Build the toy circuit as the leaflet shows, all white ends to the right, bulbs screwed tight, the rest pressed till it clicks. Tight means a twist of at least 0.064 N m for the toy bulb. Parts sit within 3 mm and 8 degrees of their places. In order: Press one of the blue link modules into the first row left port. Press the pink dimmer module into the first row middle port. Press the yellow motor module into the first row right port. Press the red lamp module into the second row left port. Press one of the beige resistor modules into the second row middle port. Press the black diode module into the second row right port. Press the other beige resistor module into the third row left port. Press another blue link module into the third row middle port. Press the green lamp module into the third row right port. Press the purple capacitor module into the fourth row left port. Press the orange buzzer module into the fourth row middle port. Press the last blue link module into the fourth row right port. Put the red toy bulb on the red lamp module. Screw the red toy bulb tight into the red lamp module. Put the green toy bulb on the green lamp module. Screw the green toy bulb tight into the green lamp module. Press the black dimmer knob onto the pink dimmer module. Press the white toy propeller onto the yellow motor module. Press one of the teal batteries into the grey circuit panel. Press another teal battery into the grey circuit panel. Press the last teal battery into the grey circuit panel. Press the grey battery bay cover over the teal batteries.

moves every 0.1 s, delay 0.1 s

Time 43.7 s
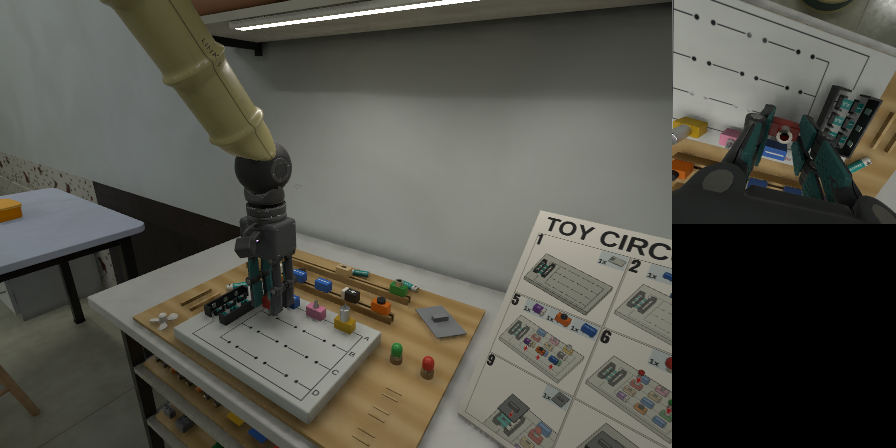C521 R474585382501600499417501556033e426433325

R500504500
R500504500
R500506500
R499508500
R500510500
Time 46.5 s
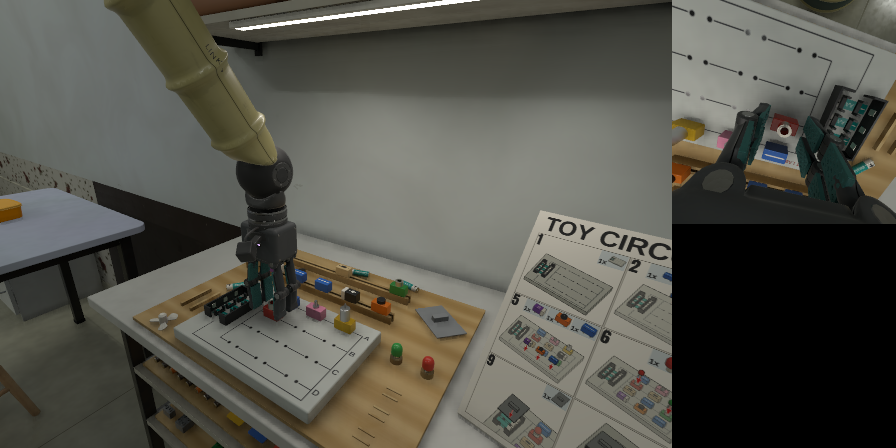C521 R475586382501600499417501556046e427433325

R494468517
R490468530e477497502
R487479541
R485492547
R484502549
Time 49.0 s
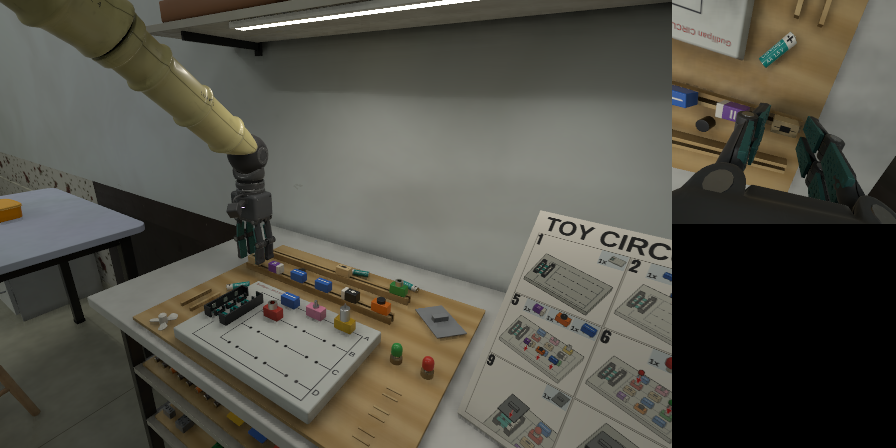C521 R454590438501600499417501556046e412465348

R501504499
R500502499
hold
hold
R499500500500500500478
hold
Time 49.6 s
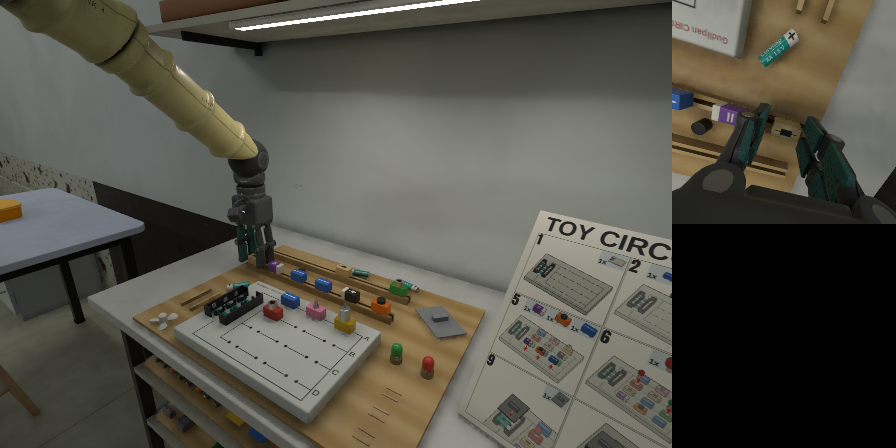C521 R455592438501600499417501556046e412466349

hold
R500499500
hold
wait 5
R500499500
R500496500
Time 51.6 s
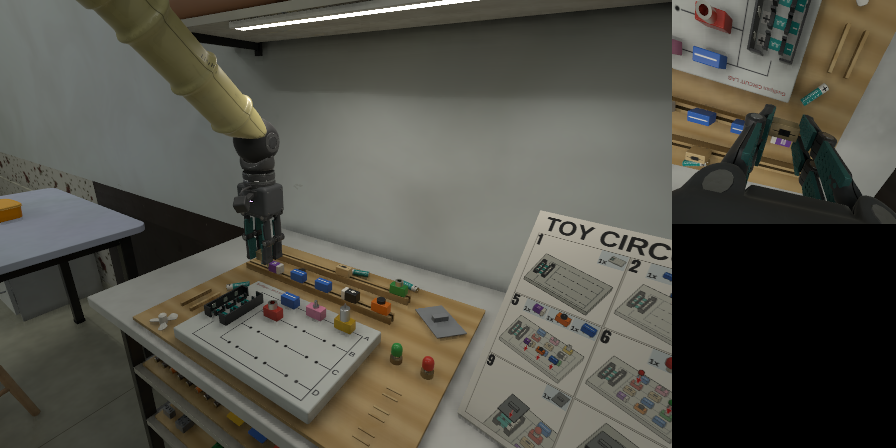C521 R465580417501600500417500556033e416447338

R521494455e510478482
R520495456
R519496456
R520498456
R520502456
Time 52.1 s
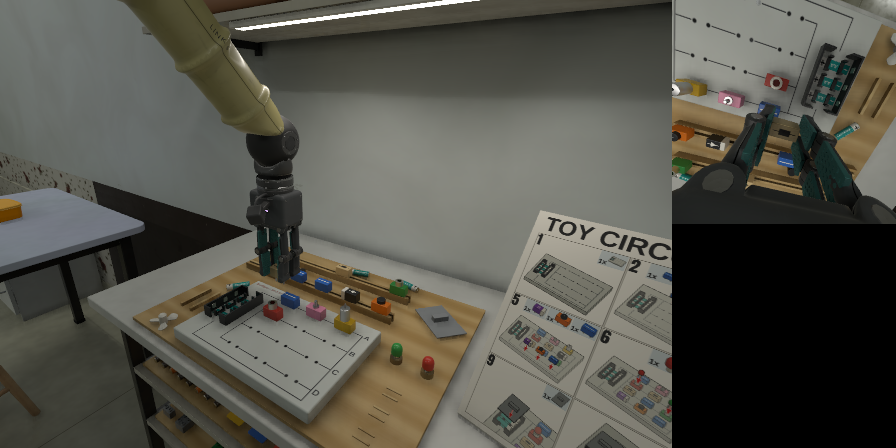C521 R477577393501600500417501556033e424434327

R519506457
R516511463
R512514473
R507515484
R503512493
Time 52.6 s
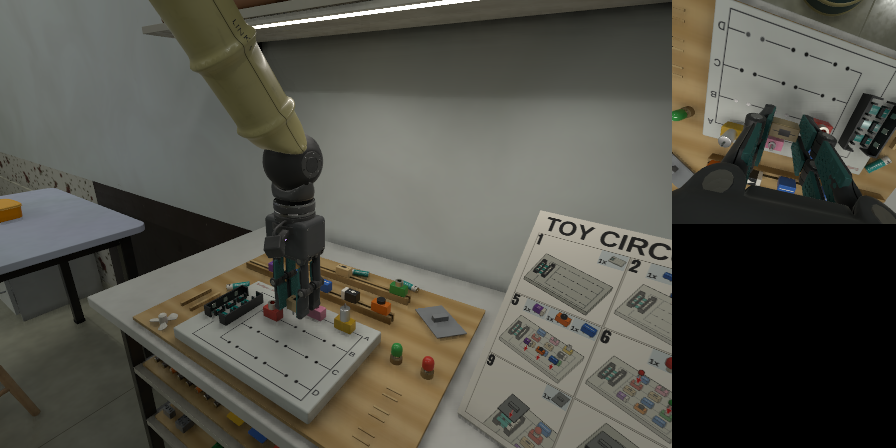C521 R487582374500600499417501556033e435429320

R500507498
R499503500
hold
hold
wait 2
R499499500
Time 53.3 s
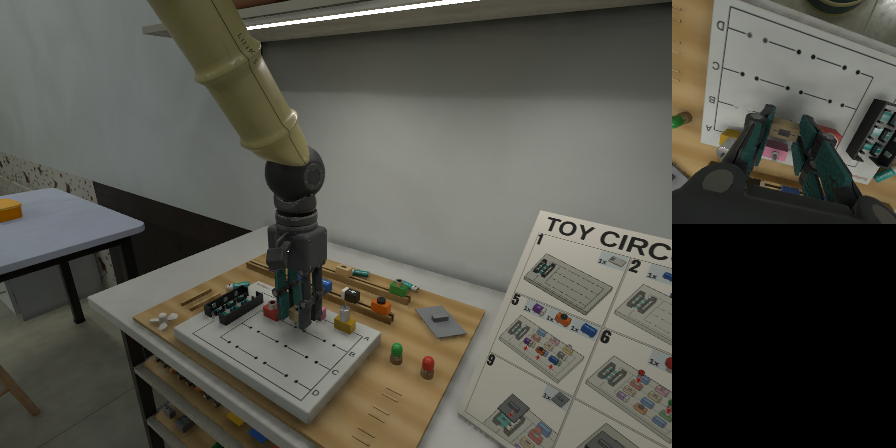C521 R487585373500600499417501556033e437431321

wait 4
R500500499
R501500499
hold
hold
hold
R499501500
R499502500
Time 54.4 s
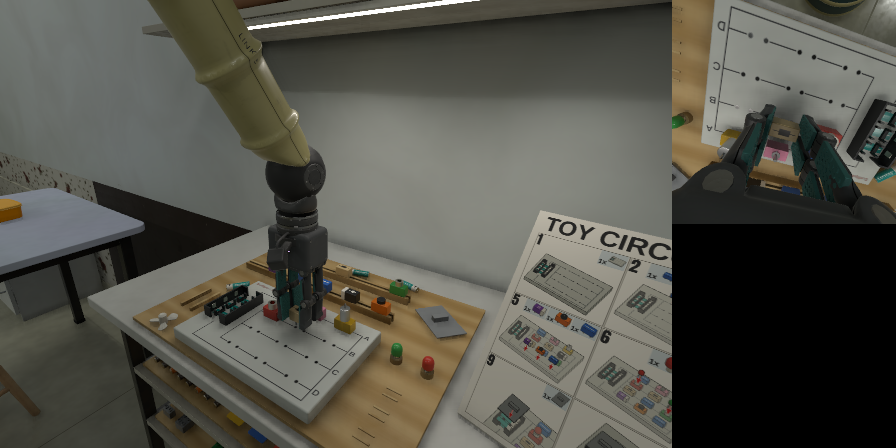C521 R488585373500600499417501556033e437431321

R500503500
R500504500
R499506500
R499508500
R500510500
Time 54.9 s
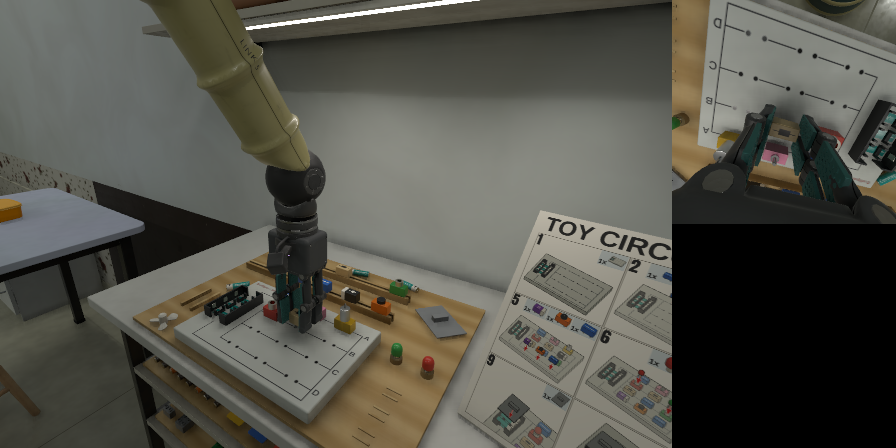C521 R487587373500600499417501556033e438432321

R500510500
R500509500
R500509500
hold
hold
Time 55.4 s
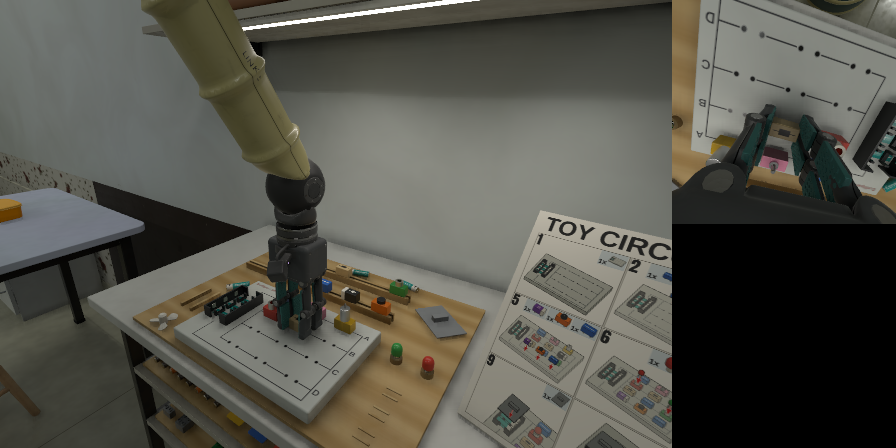C521 R487590373500600499417501556033e439434323

R500504500
R500502500
R500500500
R500498500
hold
hold
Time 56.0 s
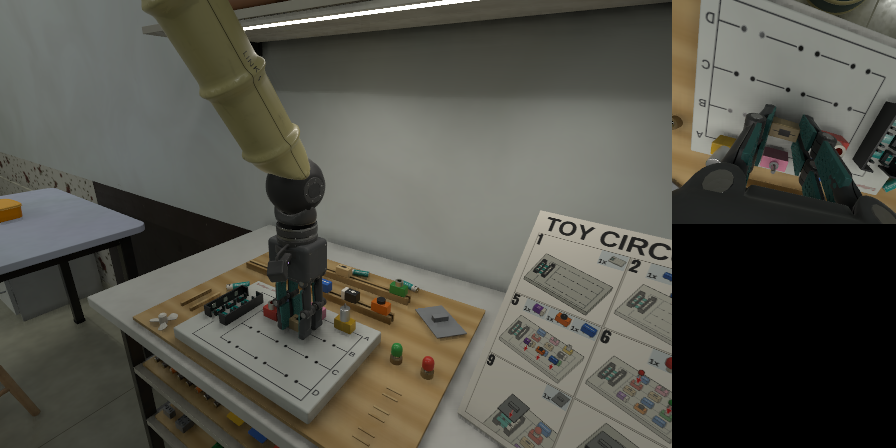C521 R487590373500600499417501556033e439434322

R500499500500500500514
R500500500500500500513
hold
hold
hold
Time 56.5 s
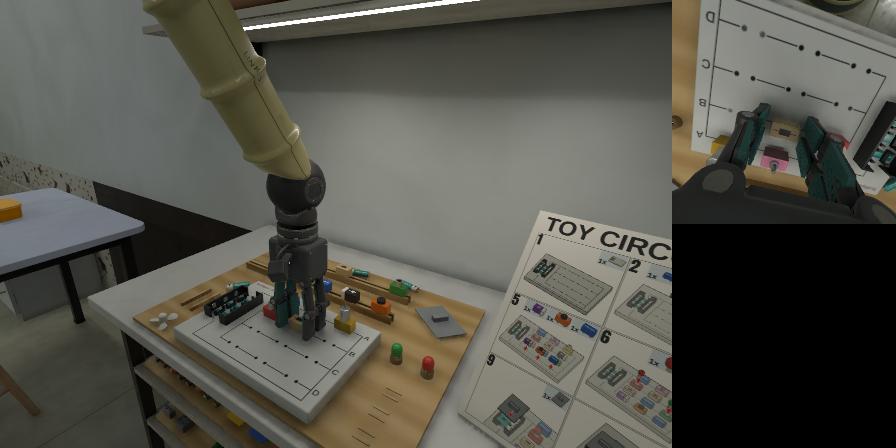C521 R488590373500600499417501556046e439434323

hold
R500497499
R500494500
R499489500
R500485501
R506483506
R513484514e496501502
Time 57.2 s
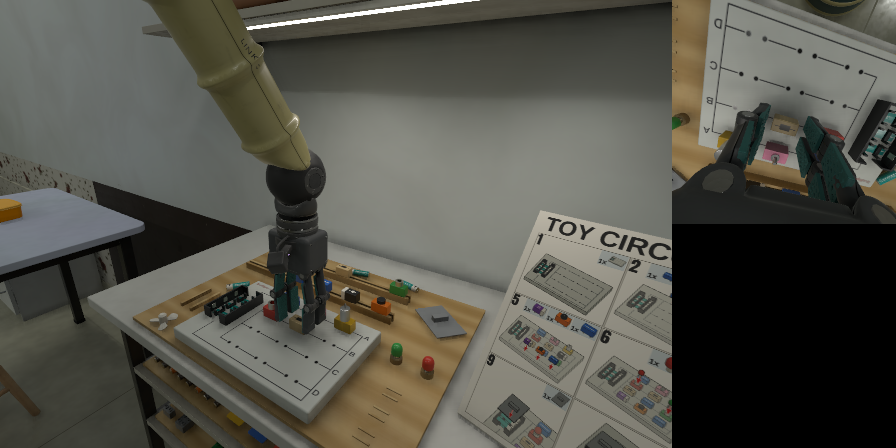C521 R488586373500600499417501556046e438432321

R523490525e502511509
R531496534e512521514
R534503537
R533507535
R527508529
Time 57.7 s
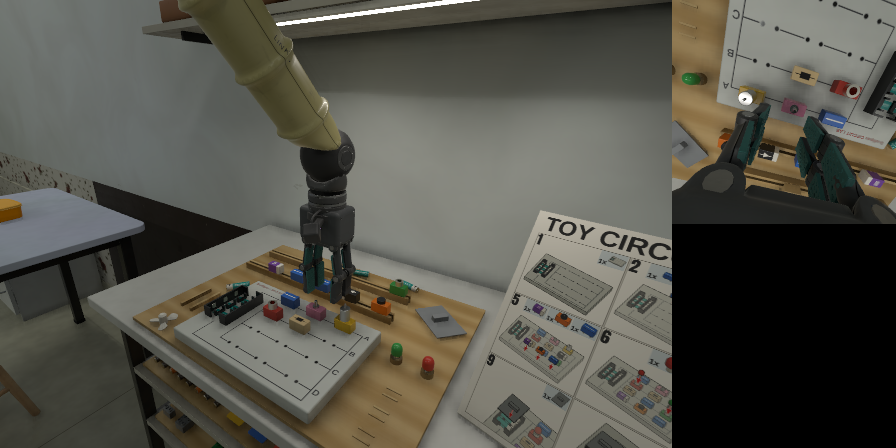C521 R500581388500600499417501556046e441439326

R520507522
R512506514
R506505508
R502503503
hold
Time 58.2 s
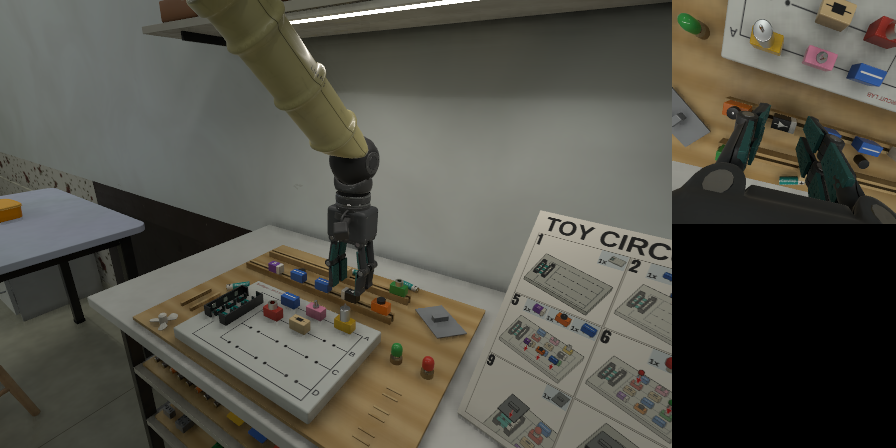C521 R510585399500600499417501557046e448450332

R500500500
R500500500
hold
hold
hold
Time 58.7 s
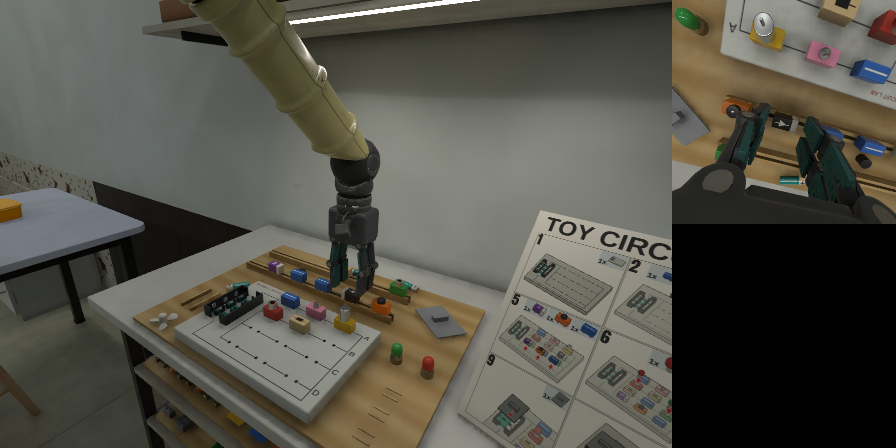C521 R510586400500600499417501556046e448451332

hold
hold
R499499500
R498499500
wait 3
R499504500
R499509501
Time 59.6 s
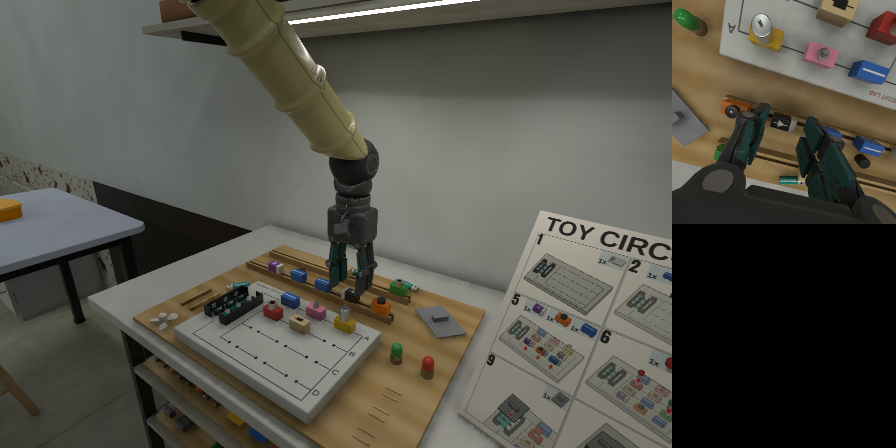C521 R510586400500600499417501556046e448450332

R499511501
R499510500
R500508499
R500505500500500500478
R499502500
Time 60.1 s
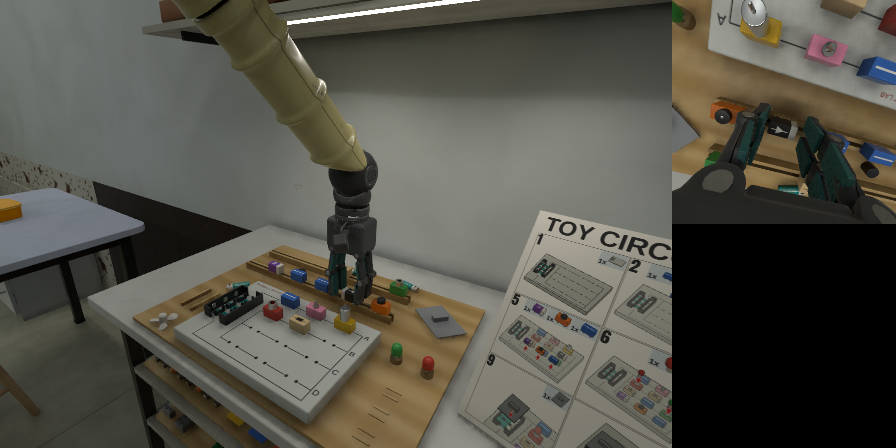C521 R510591400500600499417501556046e449454333

hold
hold
hold
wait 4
R500497500
R500494500
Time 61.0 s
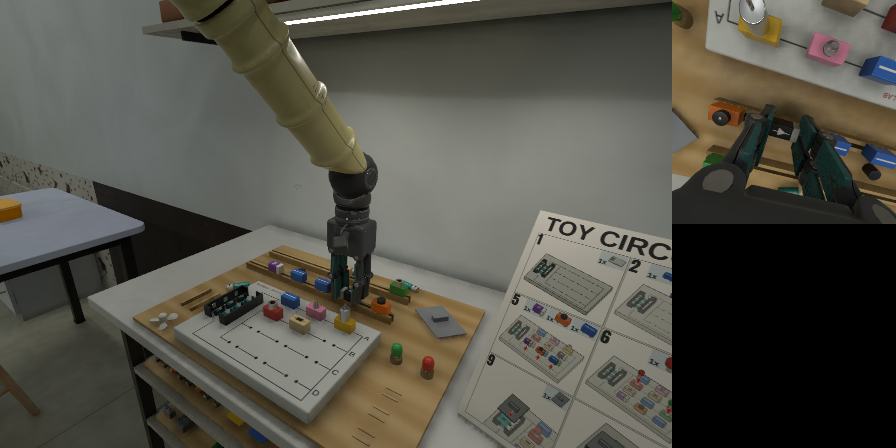C521 R510592400500600499417501556033e449454333

R499489500
R499486499500502499500
R498483496500510499500
R497482492500521500500
R495482487500533500500
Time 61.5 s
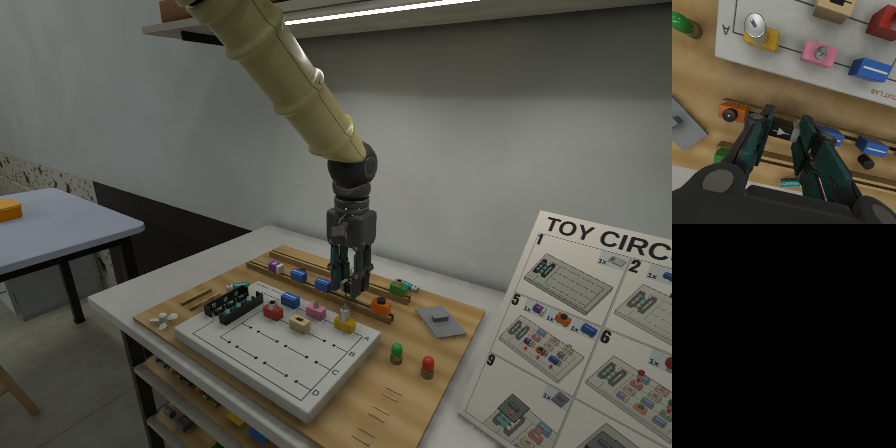C521 R510586399501600499421501562033e446450332

R494482483500542500500
R493482483500546500500e468491506
R493484483500546500500e467494507
R494487483500546500500e469497507
R494488482500546501500e470498507
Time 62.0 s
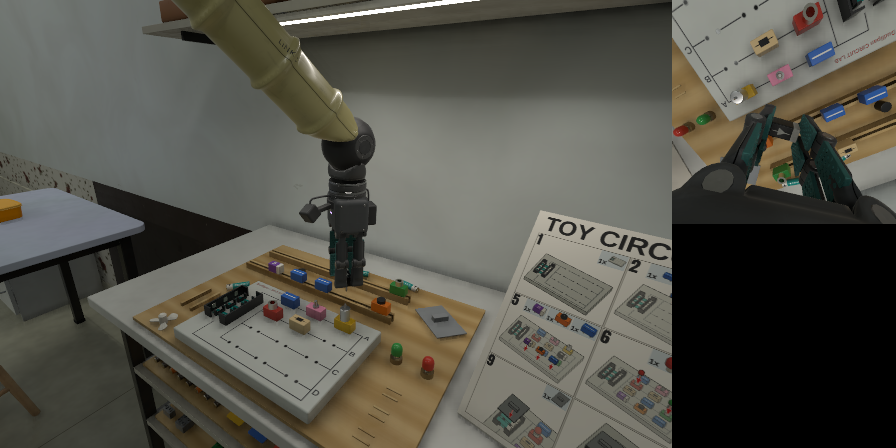C521 R507577391501600500487500599033e431444333

R494489482500546501500
R494490482500546500500
R493492482500546500500
R494494483500546500500
R494496482499546500500e473511511
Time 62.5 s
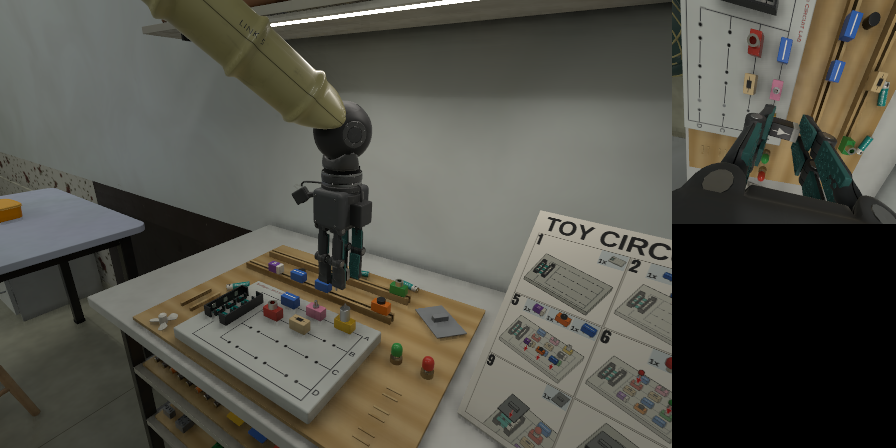C521 R504571381500600501569499573033e415444336

R494497483500546501500e474513511
R493501483500546500500
R494505482500546500500
R494513482500546500500
R495521483500544500500e488523513
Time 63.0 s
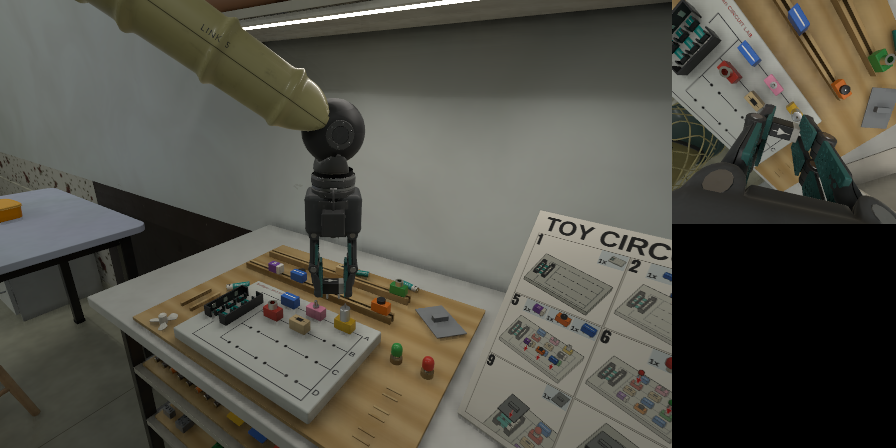C521 R501571371501600501600499492033e402450341

R496526488500532500500e494523513
R497527493500518500500e500519510
R499520496500508500500
R500512498
R500505500
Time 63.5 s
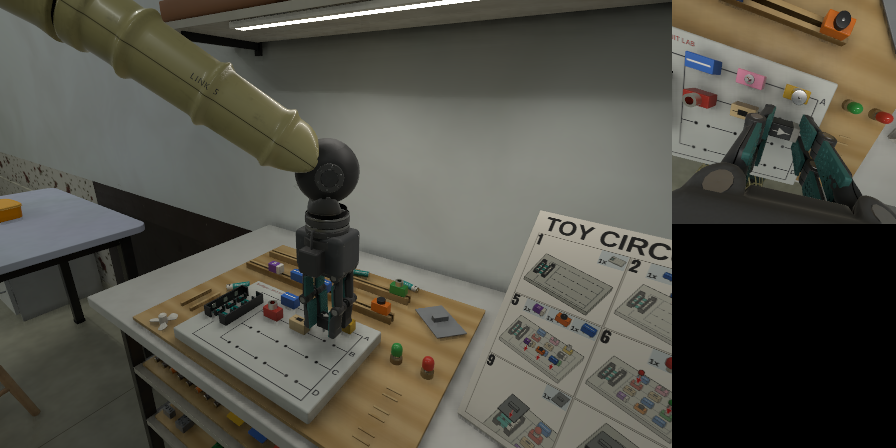C521 R499583365501600501583500444033e399460346

R499502500500500500500
hold
hold
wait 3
R500501498
R500503497500501501500
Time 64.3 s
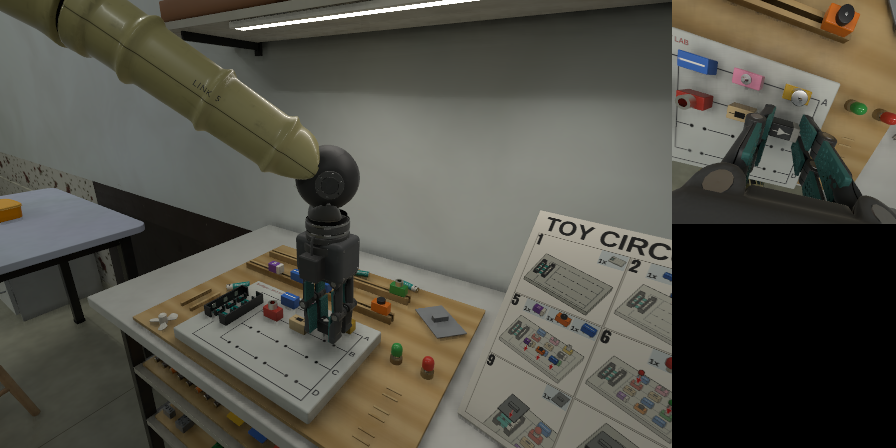C521 R499585365501600501583500444033e400461346

R500504497
R500505499
R500506500
R500507500
R500509500
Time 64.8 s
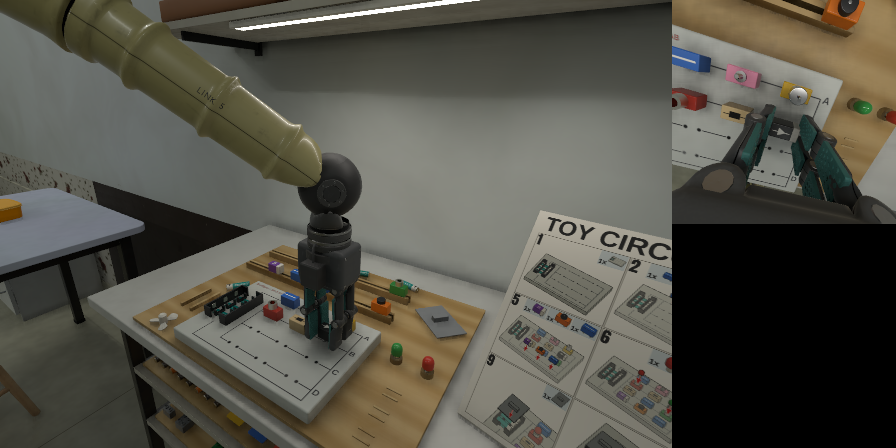C521 R500587364500600500582500443033e402462347

R500510500
R500509500
R500508500
R500506500
hold
R500504500
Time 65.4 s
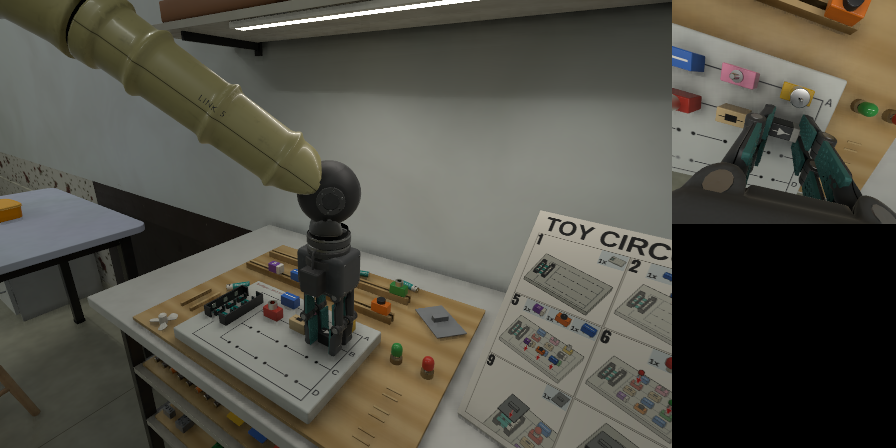C521 R500590364500600500583500443033e402463347

R500501500
R500500500500500500500
R500498500
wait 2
R500499500500500500515
R500500500500500500513
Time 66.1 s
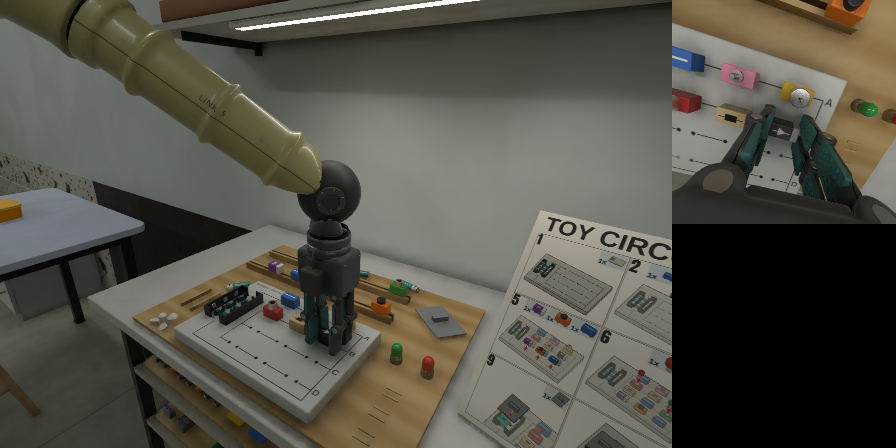C521 R500590364500600500583500443033e402463347

hold
hold
hold
hold
R499497500
R499494500e496500500
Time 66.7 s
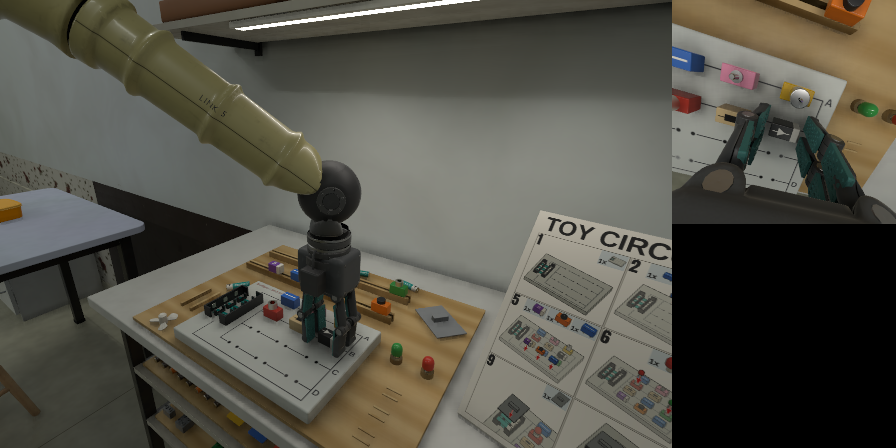C521 R500590364500600500583500443046e402463347

R500489500
R500485500500499500500
R500477502500497500500
R500472505500492500500
R502469515500477500500e498484492
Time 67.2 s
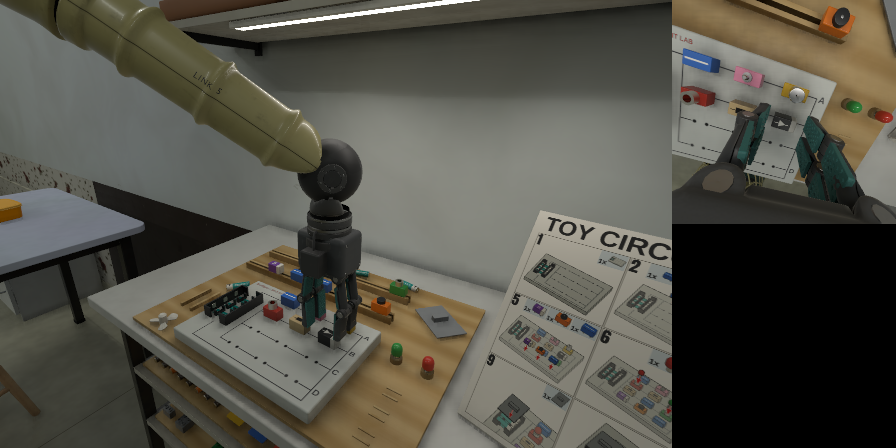C521 R500581365500600500584500447046e400459346

R504470525500463500500
R505479529499457500500
R506489530500455500500
R506495531500454500500e520493495
R505498531500454500500e520497497
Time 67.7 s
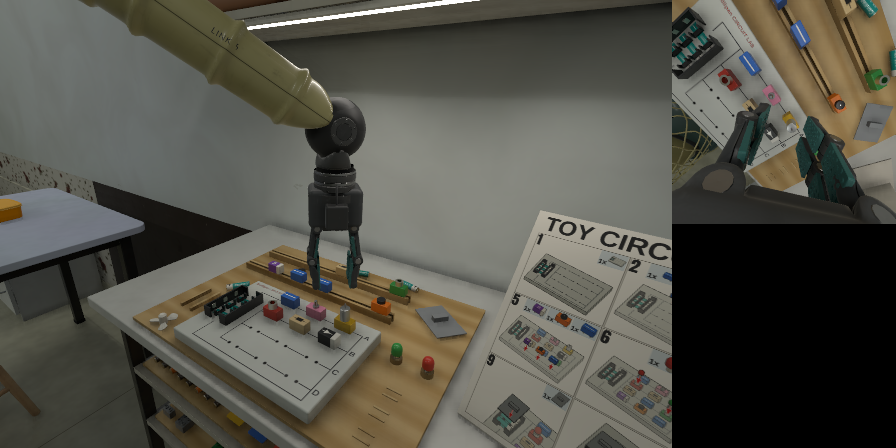C521 R502570379500600500599500517046e405451341

R504502532500454500500e523499497
R505504532501454500500e525499496
R506506531501453500500e526502497
R505507531500454500500
R504508531500454500500
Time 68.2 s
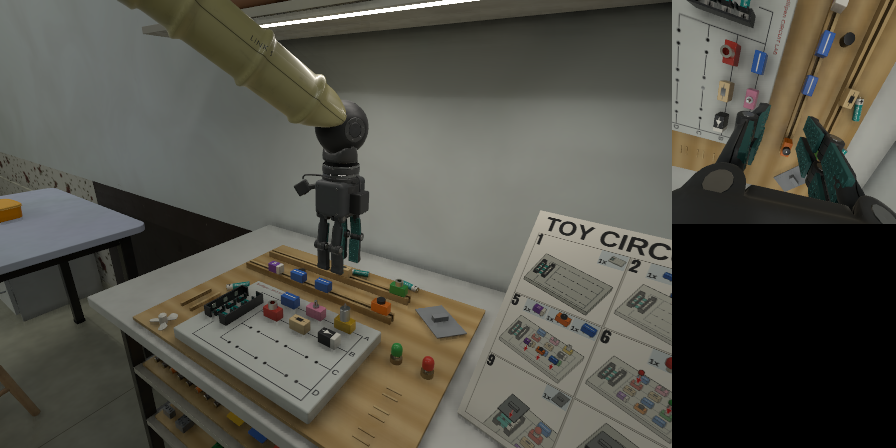C521 R504572397500600499548501588046e417450340

R504509531501454500500
R504511531501454500500
R504513531501454500500e526516502
R504515531500454500500
R504515530500456500500
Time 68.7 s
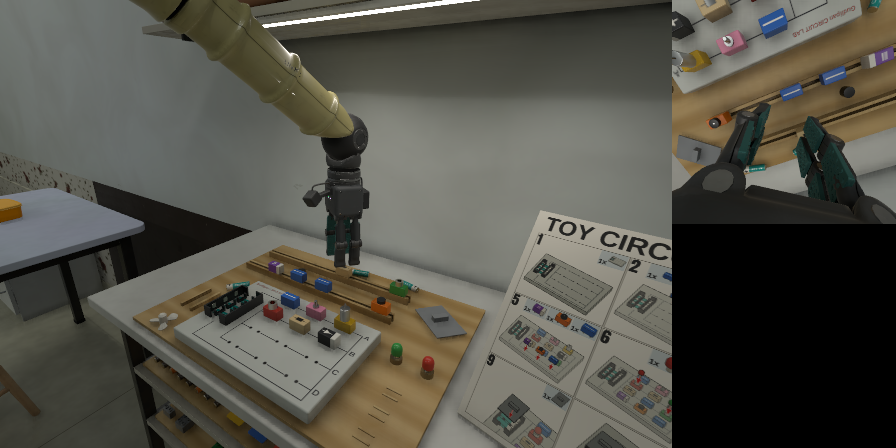C521 R506578414500600498462502593046e432457341

R504514525501463500500
R503512519501471500500
R501510512501481500500
R499507507501490500500
R499504502501496500500
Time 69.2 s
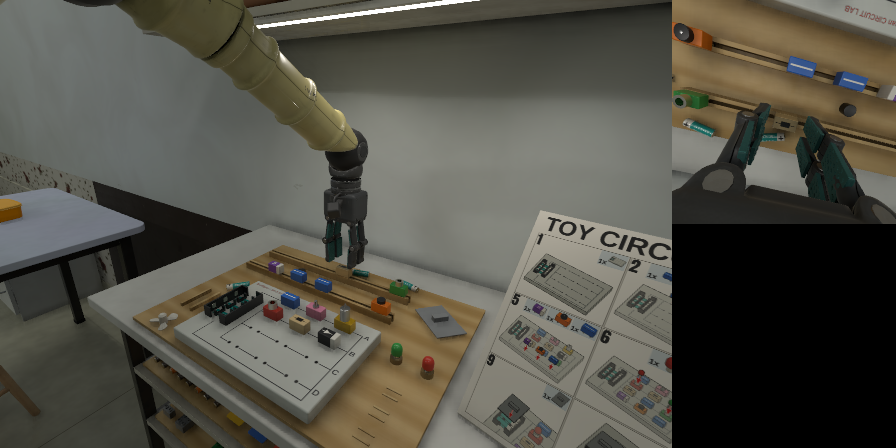C521 R507585425501600498419501558046e443467342

hold
hold
R500500500500500500500
hold
hold
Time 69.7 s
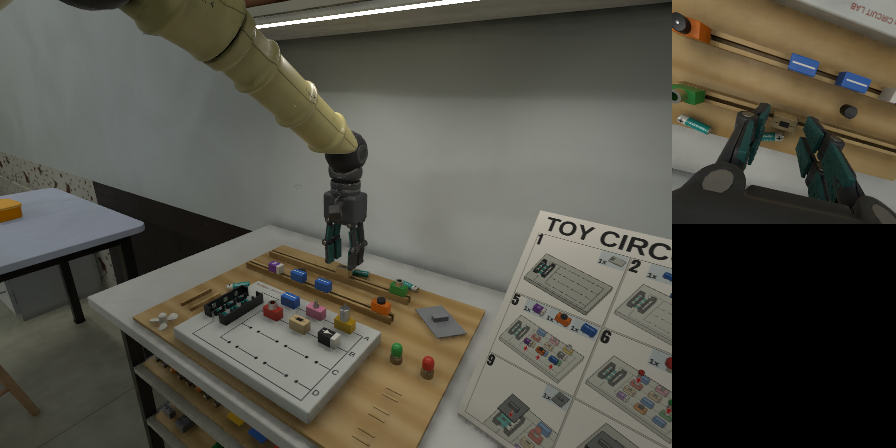C521 R507586425501600499417501556046e444468343

R499499500
hold
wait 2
R500504500
R499508500
R499511500500499500500
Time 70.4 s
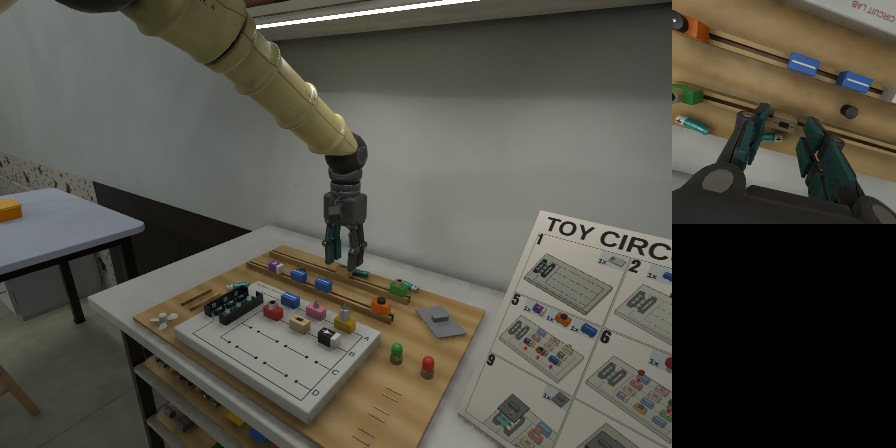C521 R507587425501600499417501556046e444468343

R499510500
R500508500
R499505500
hold
hold
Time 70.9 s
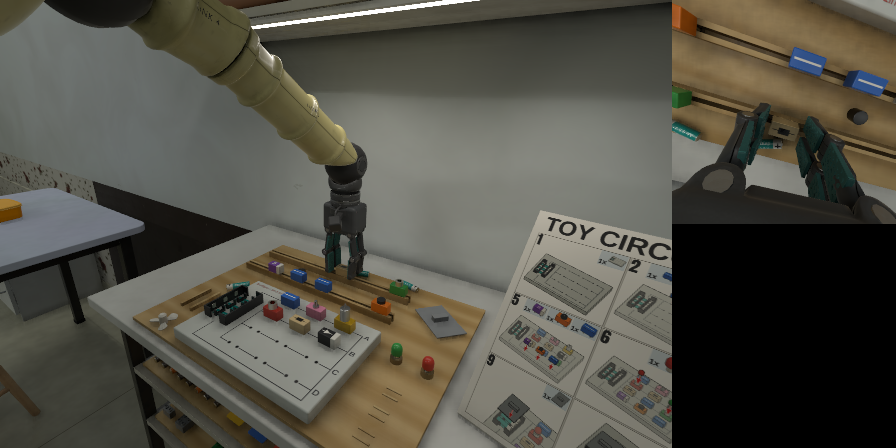C521 R507592426501600499417501556046e445471344

R500499500500500500478
hold
hold
hold
hold
hold
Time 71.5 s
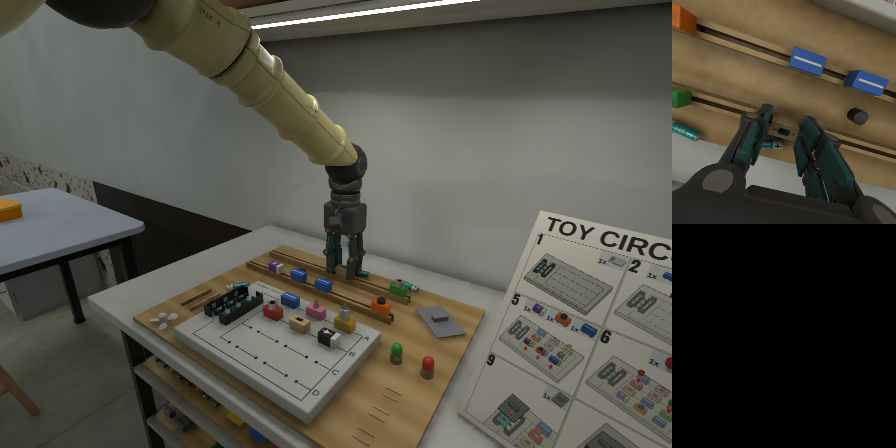C521 R507592426500600499417501556033e445472344

hold
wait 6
R499497499
R499494499
R499489500
R498486499
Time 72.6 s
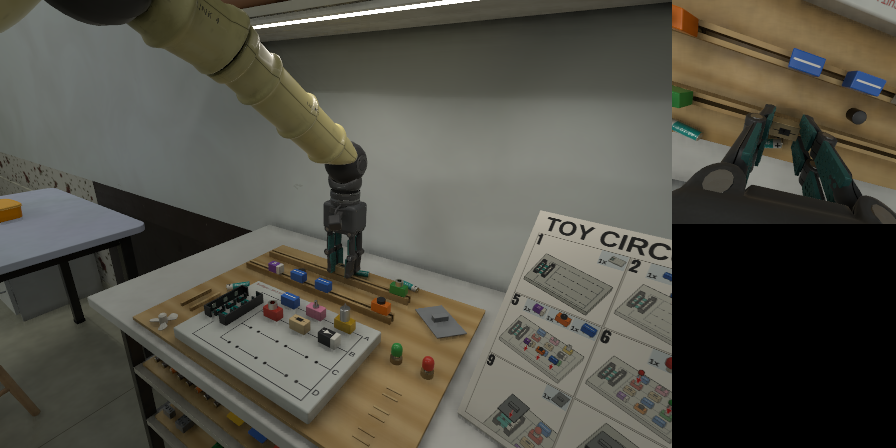C521 R507591426500600499417501556033e445471343

R493485491
R486485482e485473493
R477483472
R471482465
R468483461
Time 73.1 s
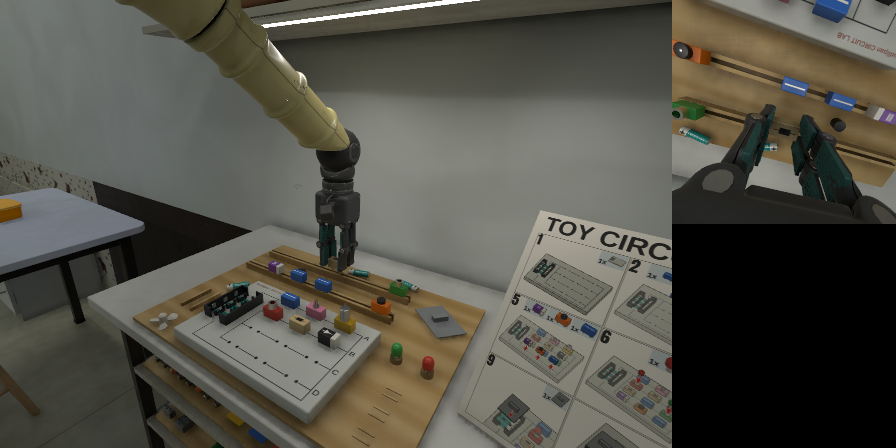C521 R502583418500600500417501556033e439458340

R468485460499501500500
R468487460
R467489460
R467492459
R467496459e479474483
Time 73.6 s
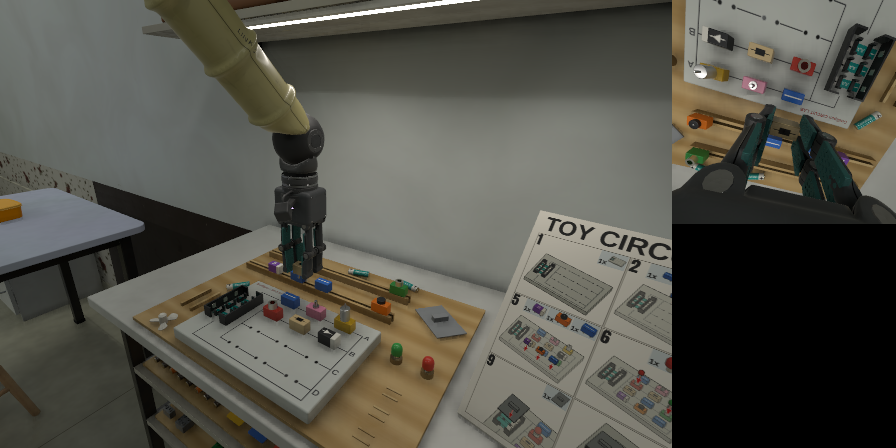C521 R485576396501600500418501557033e427436328

R467504460e482479485
R469511463e488485488
R477518472e495495496
R487521483e502503503
R493518492
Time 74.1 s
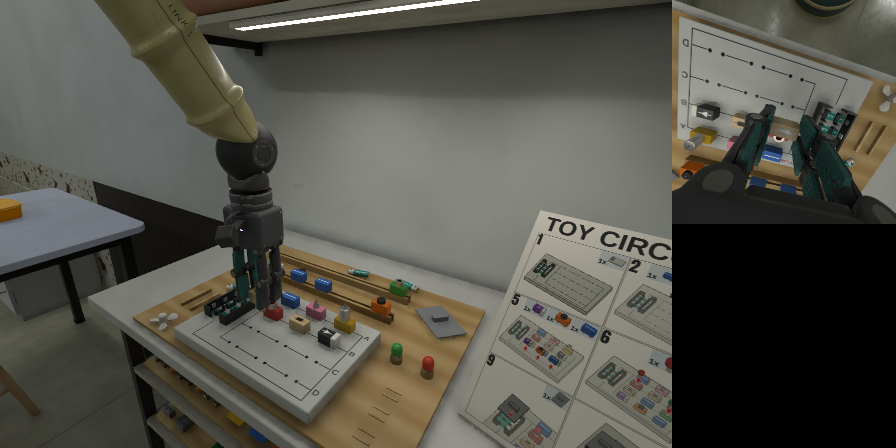C521 R470579375501600500417501556033e420426320

R497512498
R499505499
hold
R500500500
hold
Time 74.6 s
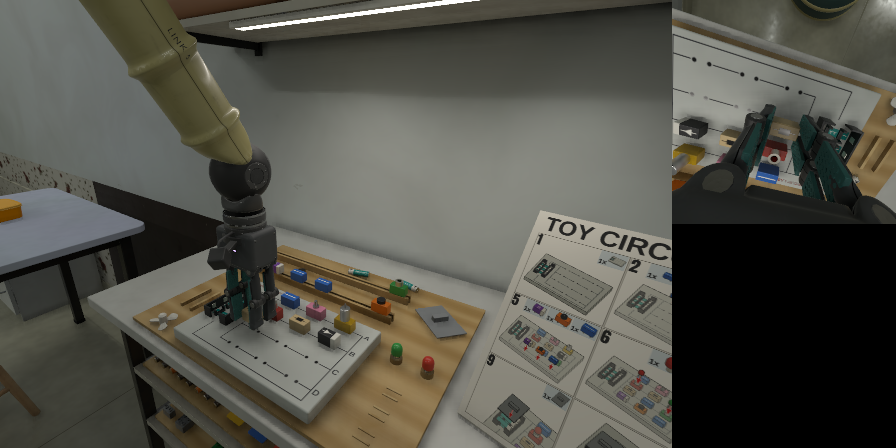C521 R468585373501600499417501557033e422428322

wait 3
R500501500
R500503501
R500504501
R500505500
R500506499
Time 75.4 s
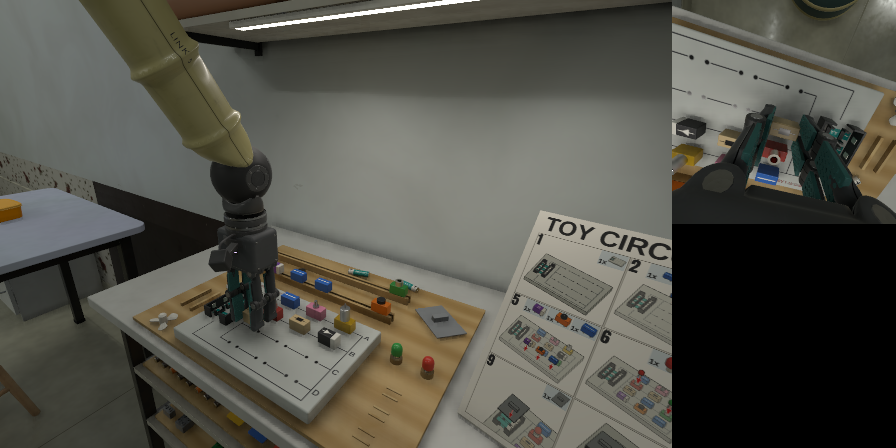C521 R468586373501600499417501556033e422429323

R500509500
R500511501
R500510501
R500509500
R500508500
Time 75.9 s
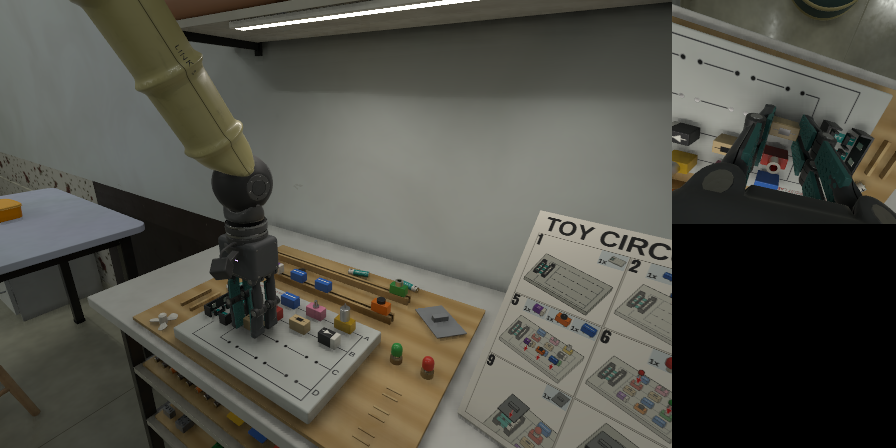C521 R468590373501600499418501557033e423431325

hold
R500507501
R500505501
R500503501
R500501500
R500499500
hold
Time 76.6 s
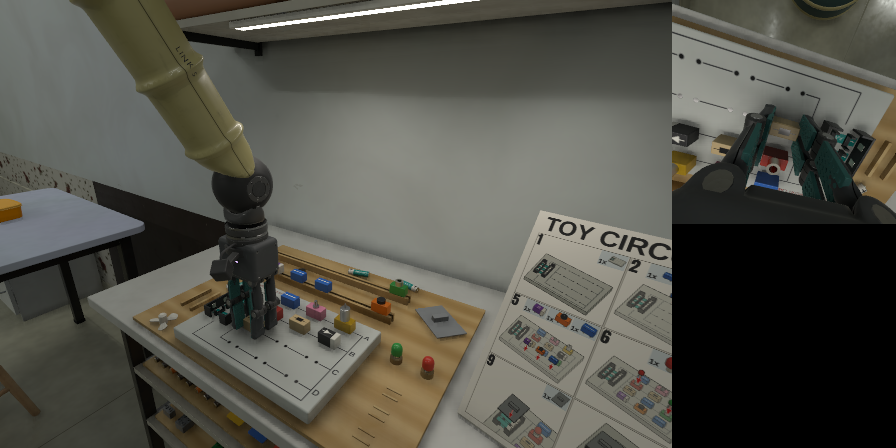C521 R468590373500600499418501557033e424431324

hold
hold
R500500500
R500499500
R500498500
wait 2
R500499500500500500514
R500500500500500500513
hold
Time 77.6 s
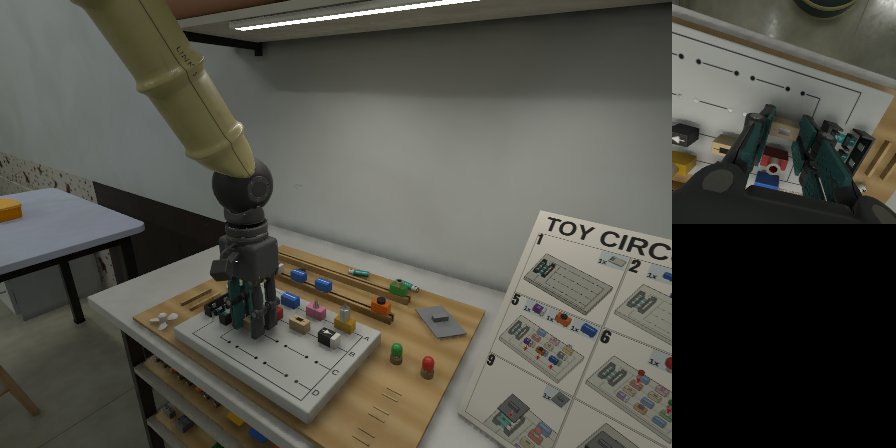C521 R468590373500600499418501557038e424431324

hold
R499500500
hold
R499497500
R500494500
R500490500
R500486500
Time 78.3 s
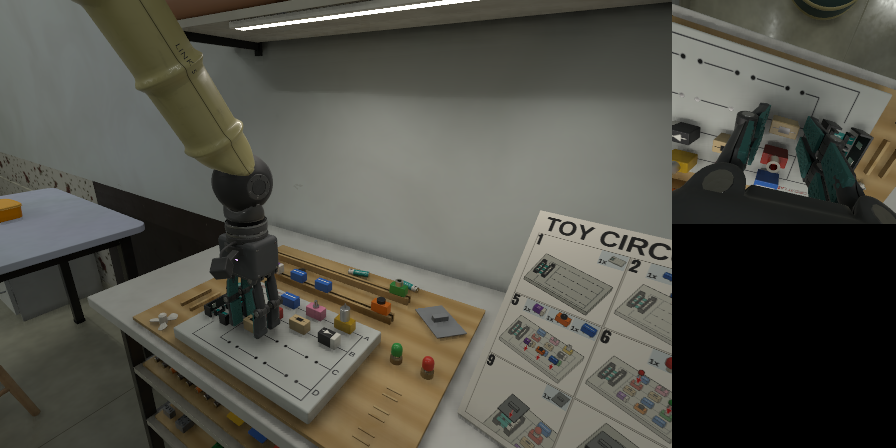C521 R468589373500600499418501557046e423430324

R500480502
R502475507
R507475520
R512480534
R514491542e498517516
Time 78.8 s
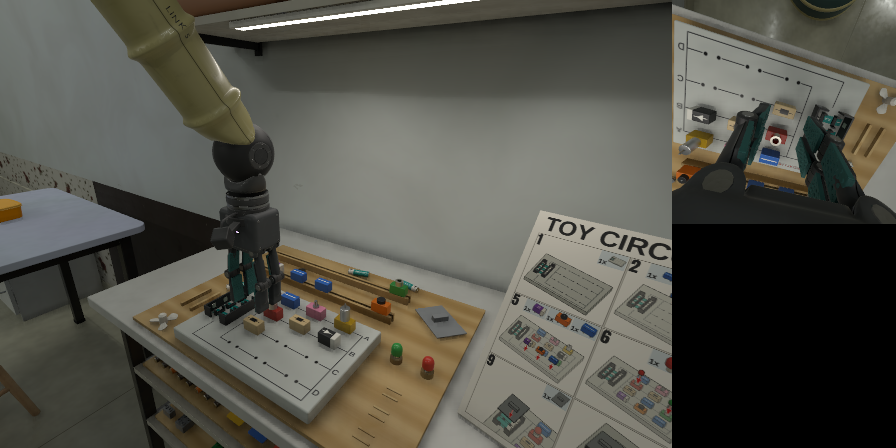C521 R469577377500600499418501557046e420426320

R515501544e502524521
R515508544e507528523
R515512543e510530523
R515515542e512533523
R515517541e512534522
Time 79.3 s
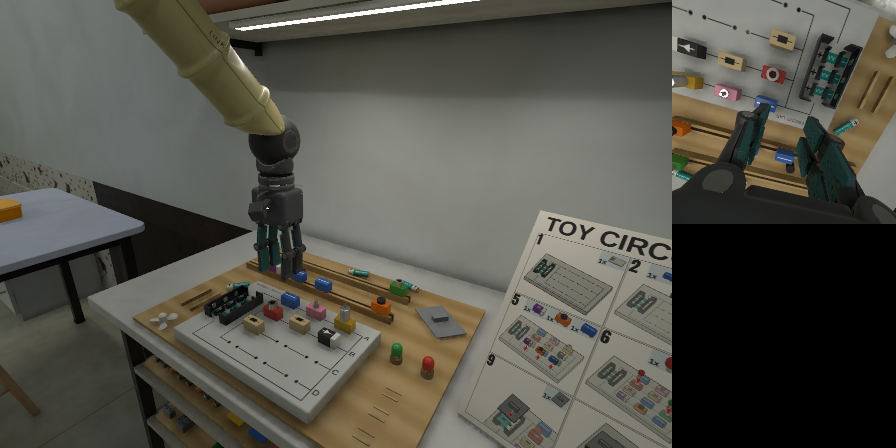C521 R477578401500600498418501557046e421439332

R512515534
R509513525
R505508516
R503505509
R502502504
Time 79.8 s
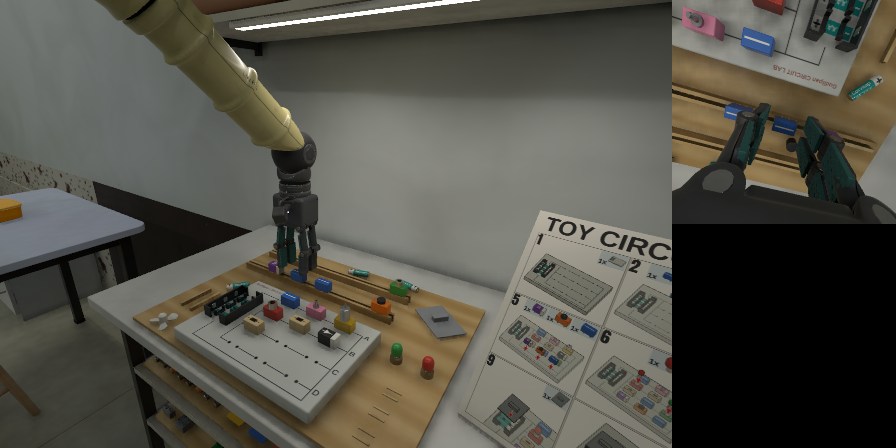C521 R482585418500600498418501557046e426454341

hold
R500500500
hold
hold
hold
R499505500
